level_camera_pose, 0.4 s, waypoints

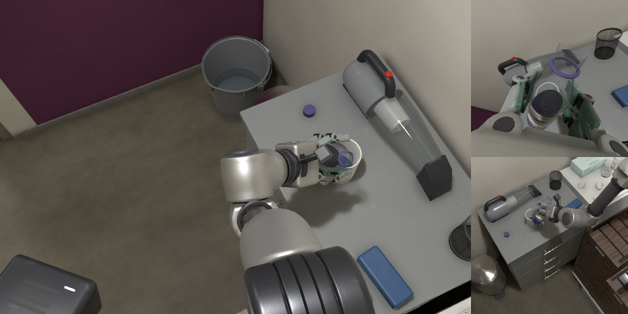R 169 897 440, 72 56 41, 7 53 -85, 54. Camera 1097, -3 90 44, 100 4 0
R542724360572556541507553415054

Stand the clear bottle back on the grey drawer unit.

R541729331583550526519517403052
